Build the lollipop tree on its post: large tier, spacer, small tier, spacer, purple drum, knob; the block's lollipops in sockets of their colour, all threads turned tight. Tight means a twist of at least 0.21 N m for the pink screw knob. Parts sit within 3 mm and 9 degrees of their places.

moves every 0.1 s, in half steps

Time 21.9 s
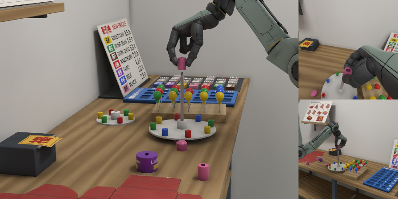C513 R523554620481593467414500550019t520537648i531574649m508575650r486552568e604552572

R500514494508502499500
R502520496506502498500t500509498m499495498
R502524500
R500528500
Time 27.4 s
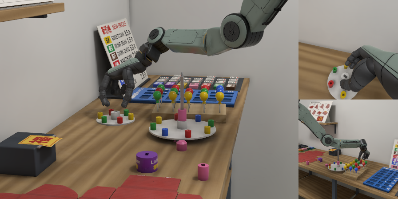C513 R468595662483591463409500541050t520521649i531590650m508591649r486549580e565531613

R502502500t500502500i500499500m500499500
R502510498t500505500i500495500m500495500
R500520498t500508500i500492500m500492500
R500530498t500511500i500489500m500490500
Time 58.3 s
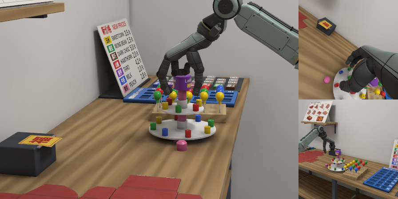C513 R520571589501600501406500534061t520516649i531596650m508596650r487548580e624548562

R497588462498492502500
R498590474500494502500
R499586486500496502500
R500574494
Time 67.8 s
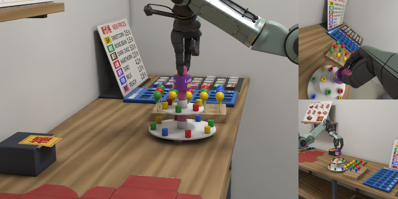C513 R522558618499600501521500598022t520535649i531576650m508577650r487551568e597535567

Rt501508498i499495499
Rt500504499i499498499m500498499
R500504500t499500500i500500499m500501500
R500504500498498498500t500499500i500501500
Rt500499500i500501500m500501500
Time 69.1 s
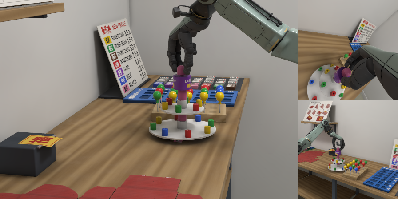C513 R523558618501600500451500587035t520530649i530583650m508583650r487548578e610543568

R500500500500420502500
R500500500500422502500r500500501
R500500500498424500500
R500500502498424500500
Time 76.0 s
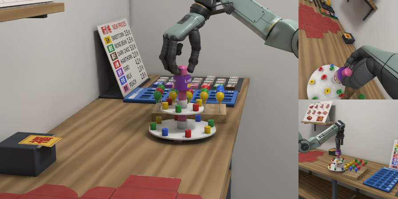C513 R523559619500600501413500451034t519530649i531583650m509582650r487548580e610537587

R498498500498420500500
R498498500498430498500
R500498500498450498500
R500498500498476500500
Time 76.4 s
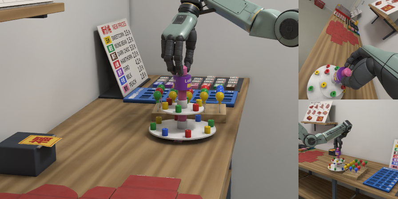C513 R522559619500600500444500417034t519530649i531583650m509582650r487548580e600528595

hold
hold
hold
Rt500503500i500496500m500497500
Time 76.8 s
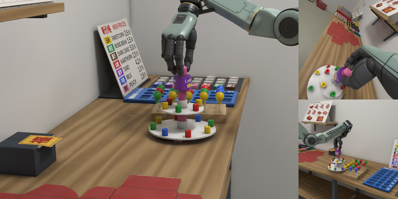C513 R523559619500600499444499417034t519530649i531582650m509582650r487548580e599527596

R500500500500502498500t500505500i500494500m500495500
hold
R500498500502502500500t500504500i500496500m500495500
Rt500504499i500498499m499498499
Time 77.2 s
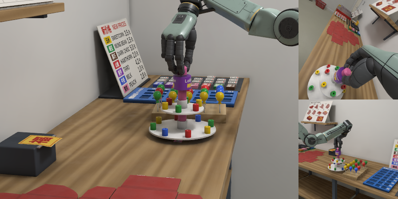C513 R523558619500600500443500418025t520534649i531577650m509577650r487548580e599527596

R500500498500506500500t501513497i499493498m499494498r500500497
R500500500500528500500t502521494i498490497m499491496r500500496
R500500500500550500500t502520494m500492497
R500500498500568500500i499490497m500492497r500500496
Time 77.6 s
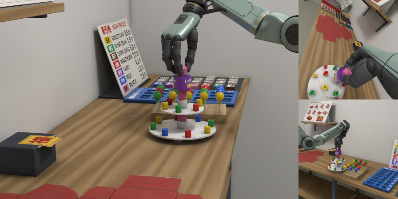C513 R523559619501600500423501437021t519536648i530576650m508576649r487548576e603531593

R500500498500580500500t502517495i499491497
R500500498500584502500t502515496i499491498m500493498r500500497
R500500498502584502500i498492498r500501497
R500500498502580500500t502514496i499493498m500494498r500501497
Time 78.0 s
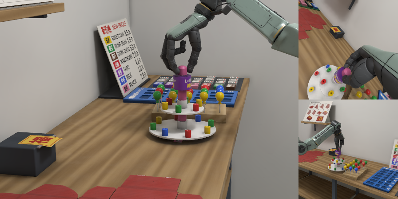C513 R523559619500600499401500488021t519535648i531575650m508576650r487549572e613541582

R500500498500578500500t502513497m500494498r500501497
R500500498500576500500t503511497i499494498m500495498r500501497
R500500498502576498500
R500500498502576498500t503510498i499495499r500501498
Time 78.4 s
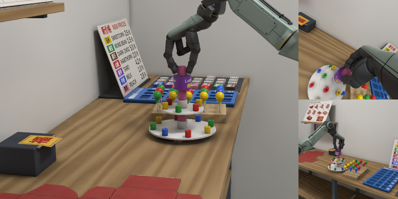C513 R523559618500600499415500553022t519535648i531576650m508576650r487550568e617544573

R498500498502576500500r500502499
R498500498500578498500
R500500498500578498500m500496498
R498500500500580498500
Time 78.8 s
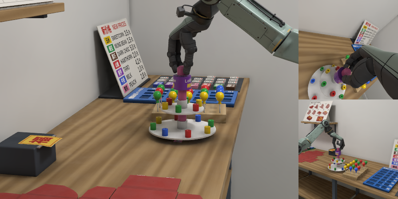C513 R523559618499600499460500592022t519535649i531576650m508576649r487552568e612543568

R498500500500584498500t502509498
R498500498500582498500t502508498i499496499m499497499
R498500498500570496500
R500500500500552496500t503508498
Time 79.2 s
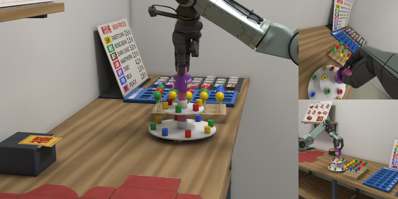C513 R522559618499600500516500599022t519535649i531576650m508577649r487552568e600537567

R500500500500526498500
R500500498500508498500t503510498i499495499m500496499
hold
R500500500i499494498
Rt501506499i499496499m500497499
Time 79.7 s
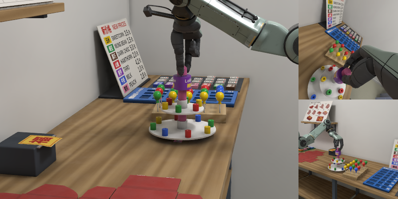C513 R523559618499600500523500597022t519535649i531576650m508576650r487552568e597535567

Rt500501500i500499500m500499500
R500500500500498500500t500499500i500501500m500501500
Ri500501500
R500500500500488500500t500499500i500501500m500502500
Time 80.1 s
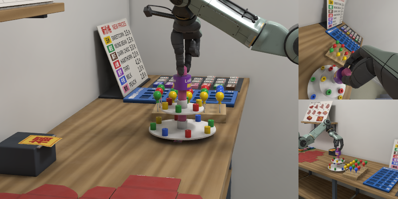C513 R522559618499600500521500598025t519533649i531577650m508578650r487552568e597535567

R500500500500466500500i500502500
R500500500500444500500t500496500i500505500m500505500
R502500500500430500500t500495500i500506500m500505500r500498505
R502500500500422500500t500496500i500504500m500503500r500499506
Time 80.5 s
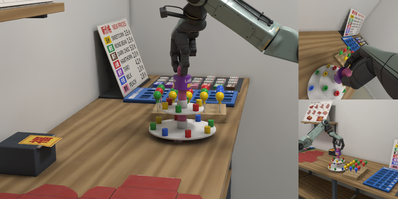C513 R523559618500600500476500597034t519529649i531583650m508583650r487551570e605540567

R502500500500418500500t500499500r500499506
R500500500498420502500r500499506
R500500500498422502500r500498505
R500500500500422502500r500498505
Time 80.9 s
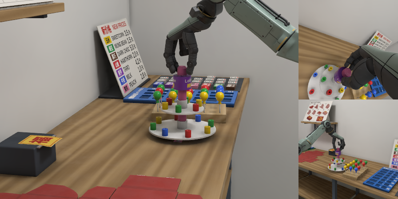C513 R523559618501600500424501565035t519529649i531583650m508583650r487549577e615544570

R500500500500424502500
R502500500498424500500
R500500502498424500500
R500500502498424502500
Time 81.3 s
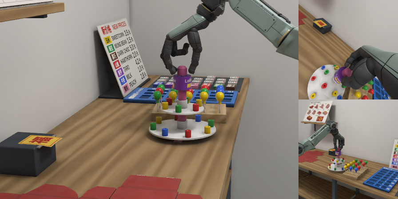C513 R523559618501600500401501512035t519529649i531583650m508583650r487548580e616543577

R500500502498420502500
R500498500498418500500
R500498500498418500500
R500500502498414500500
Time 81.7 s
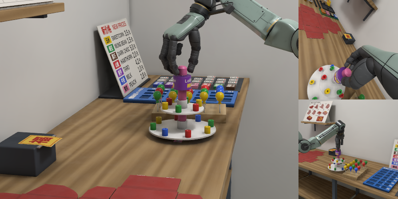C513 R523559618500600500413500451035t519529649i531583650m508583650r487548580e609537587

R500500502498420500500
R498498500500432500500
R500498500500452500500
R500498498498480498500
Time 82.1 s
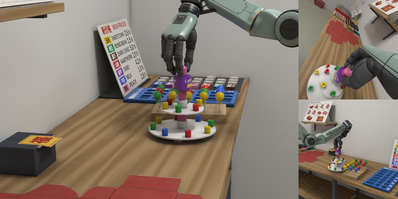C513 R523559619500600500443500418035t519529649i531583650m508583650r487548580e600528595

R500498498498496498500
R500498500500500500500
hold
Rt500505500i499494500m501496500
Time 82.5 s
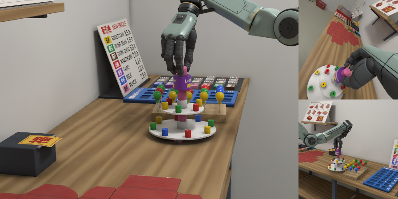C513 R523558619500600500443500417035t519529649i531583650m508582650r487548580e599527596

R500502500500502500500t500506500i499493500m501495500
Rt500506500i500493500m500495500
R502500500500502500500t500503499i500497499m500499499
Rt501509497i500496498m499497498r500500498
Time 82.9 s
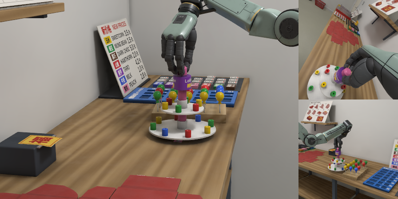C513 R523559619500600500442500418025t519534649i531577651m508578650r487548580e600528595

R500500498500502500500t502514496i499493498m500495498r500500496
R500498498500516500500t502517495i499492497m500493497
R500498498500538500500t503520494i498490497m500492497r500500496
R500498498500560500500r500500497
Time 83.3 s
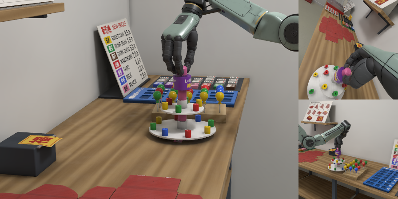C513 R523559619500600500427500432022t519535648i531576650m508576649r487548575e603531593

R500498498500576500500i498490497r500500497
R500498498500584500500r500501497
R500498498502584500500r500501497
R500498498502582500500
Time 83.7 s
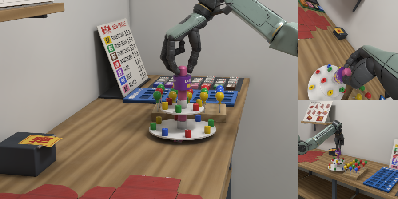C513 R523559619501600500401501488022t518536648i531576650m508576649r487549571e612540583

R500498498502580500500t504518495r500501497
R500498498502578500500
R498498498502576500500r500501498
R498498498500576500500i499491497m500493498r500501498
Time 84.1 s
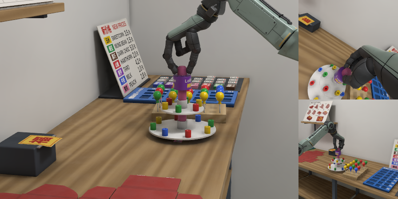C513 R523559618500600499411501546022t519536648i531576650m508576649r487550568e617544574

R500498500502576500500r500502499
R500498500502576500500
R498498498502578500500
R498498500500580498500t503517496
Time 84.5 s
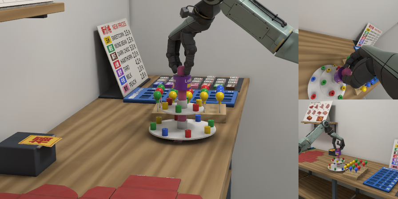C513 R523559618499600499446500584022t519536648i531576650m508576649r487552567e613544568

R498498500500582498500
R498498500502584498500
R498498500502578498500t503516496i498491498m499494498
R498498500500566498500t503515496i498492498m499495498
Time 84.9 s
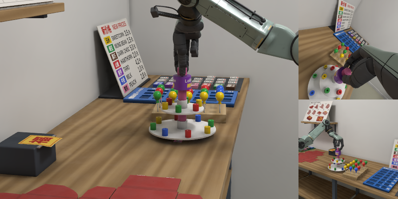C513 R523559618499600500511500599022t519536649i531576650m508576649r487552568e601538567

R500498500500540498500t503514496
R500498500500514498500t503512497i499492498m500496499
Ri499493498
R500498500500500500500t503511497
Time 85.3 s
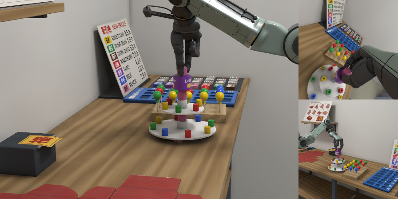C513 R523559618500600500523500597022t519536649i531576650m508577649r487552568e596535568

Rt502510498i499494499m500497499
Rt501504499i499497499m500498499
R500500500t500499500i500500499m499500500
R500500500500498500500i500501500m500501500
R500500500500496500500i500501500m500501500
R500500500500478500500t500499500i500501500m500502500
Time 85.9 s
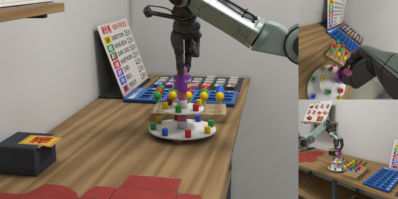C513 R523559618500600500521500598025t519534649i531578650m508578650r487552568e597535568

R500500500500454500500t500498500i500502500m500503500
R502500500500436500500t500495500i500505500m500505500r500499502
R502500500500422500500i500504500r500497507
R502500500500418502500t500498500m501502500r500497508
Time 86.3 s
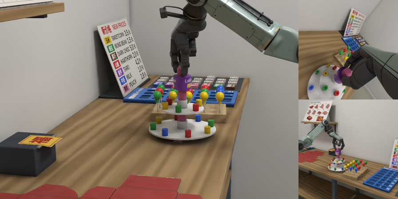C513 R523559618501600500475500597034t519530649i531582650m508583650r487551570e607541567

R502500500500420502500r500498508
R500500500500420500500r500499505
R500500500498422500500r500500504
R500500500498424502500r500500502
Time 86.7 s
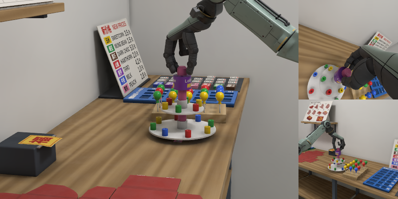C513 R523559618501600500423501564034t519530649i531583650m508583650r487549578e615544571

R500500500498424502500
R502500502498426502500
R500500502498426500500
R500500500498422500500
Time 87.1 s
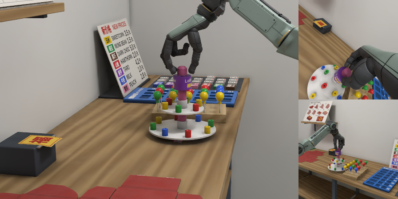C513 R523559618501600500401501512034t519530649i531583650m509583650r487549579e615543578

R500500500498420500500
R500500500498418500500
R500500500498416500500
R500500502498418500500
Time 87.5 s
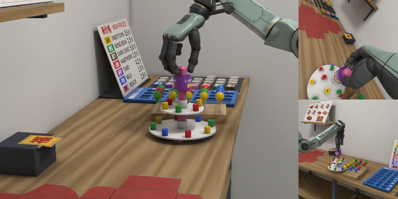C513 R523559618500600501413500450034t519530649i531583650m509583650r487549579e608536588

R500498502498428500500
R500498500498442500500
R500498498500468498500
hold
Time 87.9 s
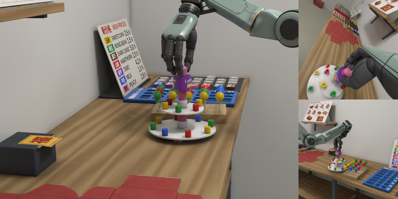C513 R523559619500600500442500419034t519530649i531583650m509583650r487549579e600528595

hold
hold
Rt501503500i500498500m500498500
R500502502498502500500t501505500i500495500m500495500
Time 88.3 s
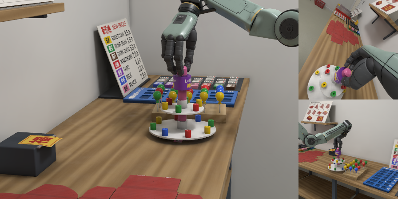C513 R523559618500600500442501419033t519530649i531582650m508583650r487549579e600528595

Rt500505500
R500500500500502500500t500505500i500495500m500495500
Rt500502500i499499500m500499500
R500500498500506500500t501512496i499495498m499496498r500500498
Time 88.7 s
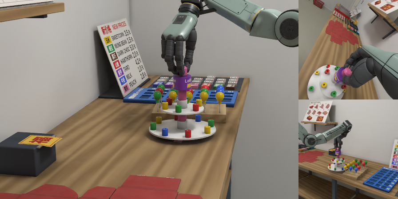C513 R523559619500600500441500419025t519534649i531577650m509578650r487549579e600528595

R500500498500528500500t502521493i498491497m499492496r500500496
R500500500500550500500
R500498498500568502500t502521494i499491498m500491497r500500497
R498498498502580500500t502521493i499490497r500500497
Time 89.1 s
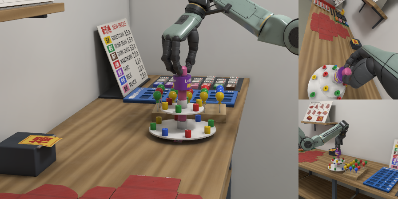C513 R523559619500600499417500445022t519536648i530576649m508577649r487549575e607535590

R498498498502584500500r500500497
R498498498500582502500t503520494i499491497r500500497
R498498498500580502500t503519494i499492498m499492497r500501497
R498498498502578500500
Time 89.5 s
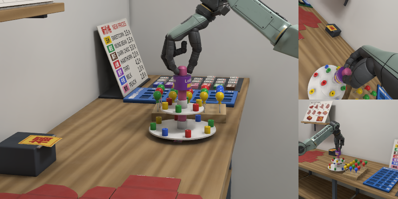C513 R523559618500600499400500505021t519536648i531576649m508577649r487549572e615542579

R498498498502576500500t503518495i498493498m500493497r500501497
R498500500502576500500t503517496r500501497
R498500500502576500500t503516496m500493498
R498498500500576498500i499493498r500502498
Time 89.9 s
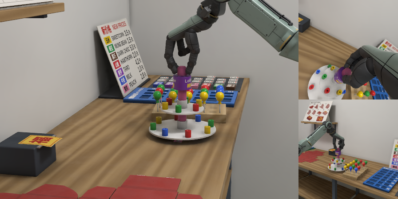C513 R523559618499600499420500560022t519536648i530576650m508577649r487550568e617545571

R498500500500576498500m499494498
R498500500502578498500t502515496i499494498
R500500500502580498500t502514496m500495498
R498500500502582498500t502513496
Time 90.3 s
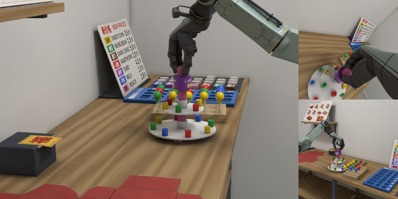C513 R523559618499600500468500595022t519536648i531576649m508577649r487552567e609542567

R498500500500580498500
R500500500500572498500t502514496
R500498500500554498500t502516495i499493498m500493497
R500498500500526498500t502517495i499492498
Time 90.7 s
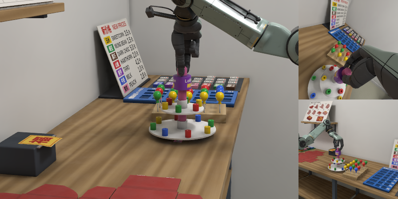C513 R522559618499600500520500598022t519536648i530576649m508577649r487552567e597536567

hold
Rt503517495
hold
Rt501510498i499495499m500495499
Rt500502500i500499500m500499500
